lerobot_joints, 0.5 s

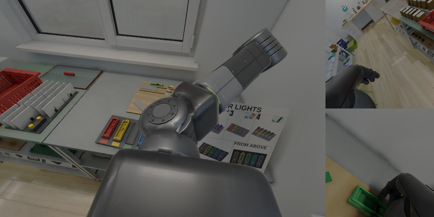R joints 72 135 -135 81 -98 57 -46, -271 -676 27, 0 0 -100, -100 2 0, 18, tips 15 23 124, 15 69 125, 7 44 70, -10 40 62, -21 39 56. L joints 113 25 -57 78 68 -111 45, 516 139 525, 0 0 -100, -100 0 0, 96, tips 15 12 123, 21 -106 124, 4 -106 125, -13 -107 122, -28 -104 102. Torso joints 292. Base. Head -81 47. Camera 20 -81 602, 7 -67 -74, -99 -15 4
{"right_j1.pos": 72.1, "right_j2.pos": 134.6, "right_j3.pos": -134.7, "right_j4.pos": 81.1, "right_j5.pos": -97.8, "right_j6.pos": 57.0, "right_j7.pos": -45.6, "right_grip.pos": 19, "right_thumb_x.pos": 15.0, "right_thumb_y.pos": 23.3, "right_thumb_z.pos": 123.8, "right_index_x.pos": 15.2, "right_index_y.pos": 68.9, "right_index_z.pos": 125.0, "right_middle_x.pos": 6.8, "right_middle_y.pos": 43.6, "right_middle_z.pos": 69.6, "right_ring_x.pos": -9.5, "right_ring_y.pos": 40.4, "right_ring_z.pos": 61.8, "right_little_x.pos": -21.1, "right_little_y.pos": 39.3, "right_little_z.pos": 56.0, "left_j1.pos": 112.7, "left_j2.pos": 24.6, "left_j3.pos": -56.7, "left_j4.pos": 78.0, "left_j5.pos": 68.4, "left_j6.pos": -111.3, "left_j7.pos": 44.9, "left_grip.pos": 100, "left_thumb_x.pos": 15.1, "left_thumb_y.pos": 12.0, "left_thumb_z.pos": 123.1, "left_index_x.pos": 21.1, "left_index_y.pos": -105.7, "left_index_z.pos": 124.2, "left_middle_x.pos": 4.0, "left_middle_y.pos": -106.2, "left_middle_z.pos": 125.3, "left_ring_x.pos": -12.5, "left_ring_y.pos": -106.9, "left_ring_z.pos": 121.5, "left_little_x.pos": -28.1, "left_little_y.pos": -104.4, "left_little_z.pos": 102.2, "t1.pos": 291.9, "forward.pos": 0.0, "left.pos": 0.0, "turn_left.pos": 0.0, "pan.pos": -81.3, "tilt.pos": 46.9}

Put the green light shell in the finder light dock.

{"right_j1.pos": 69.4, "right_j2.pos": 136.6, "right_j3.pos": -130.9, "right_j4.pos": 83.0, "right_j5.pos": -97.3, "right_j6.pos": 58.7, "right_j7.pos": -47.0, "right_grip.pos": 4, "right_thumb_x.pos": 16.0, "right_thumb_y.pos": 38.2, "right_thumb_z.pos": 120.8, "right_index_x.pos": 17.3, "right_index_y.pos": 53.7, "right_index_z.pos": 121.0, "right_middle_x.pos": 6.8, "right_middle_y.pos": 43.7, "right_middle_z.pos": 63.8, "right_ring_x.pos": -10.4, "right_ring_y.pos": 41.4, "right_ring_z.pos": 57.3, "right_little_x.pos": -20.7, "right_little_y.pos": 40.2, "right_little_z.pos": 51.8, "left_j1.pos": 112.8, "left_j2.pos": 24.6, "left_j3.pos": -56.7, "left_j4.pos": 78.0, "left_j5.pos": 68.5, "left_j6.pos": -111.4, "left_j7.pos": 44.8, "left_grip.pos": 100, "left_thumb_x.pos": 15.1, "left_thumb_y.pos": 12.0, "left_thumb_z.pos": 123.1, "left_index_x.pos": 21.1, "left_index_y.pos": -105.7, "left_index_z.pos": 124.2, "left_middle_x.pos": 4.0, "left_middle_y.pos": -106.2, "left_middle_z.pos": 125.3, "left_ring_x.pos": -12.5, "left_ring_y.pos": -106.9, "left_ring_z.pos": 121.5, "left_little_x.pos": -28.1, "left_little_y.pos": -104.4, "left_little_z.pos": 102.2, "t1.pos": 291.5, "forward.pos": 0.1, "left.pos": 0.1, "turn_left.pos": 0.0, "pan.pos": -81.3, "tilt.pos": 46.9}
